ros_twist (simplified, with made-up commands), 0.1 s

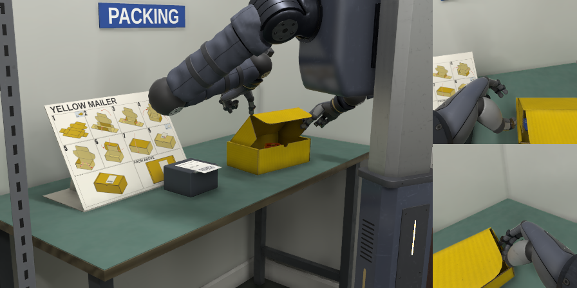R 533 -186 128, 36 61 -71, 87 -50 1, 6, tips 20 34 125, 25 59 127, 6 51 124, -10 42 61, -21 40 55. L 478 97 213, 34 -40 -85, -81 -58 -6, 56, tips 15 -11 124, 24 -82 125, 6 -81 125, -10 -40 66, -22 -40 59. Base. Camera -952 845 486, 88 -41 -23, -42 -91 0

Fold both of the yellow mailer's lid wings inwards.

right_twist: {linear: {x: 0.000, y: 0.000, z: 0.000}, angular: {x: 0.00, y: 0.00, z: 0.00}}
right_gripper: {position: 0.000}
right_thumb: {thumb_x: 0.000, thumb_y: 0.000, thumb_z: 0.000}
right_index: {index_x: 0.000, index_y: 0.000, index_z: 0.000}
right_middle: {middle_x: 0.000, middle_y: 0.000, middle_z: 0.000}
right_ring: {ring_x: 0.000, ring_y: 0.000, ring_z: 0.000}
right_little: {little_x: 0.000, little_y: 0.000, little_z: 0.000}
left_twist: {linear: {x: 0.037, y: -0.067, z: 0.094}, angular: {x: 0.46, y: 0.28, z: -0.46}}
left_gripper: {position: 0.055}
left_thumb: {thumb_x: 0.000, thumb_y: 0.000, thumb_z: 0.000}
left_index: {index_x: 0.000, index_y: 0.000, index_z: 0.000}
left_middle: {middle_x: 0.000, middle_y: 0.000, middle_z: 0.000}
left_ring: {ring_x: 0.000, ring_y: 0.000, ring_z: 0.000}
left_little: {little_x: 0.010, little_y: 0.011, little_z: 0.013}
cmd_vel: {linear: {x: 0.000, y: 0.000}, angular: {z: 0.00}}
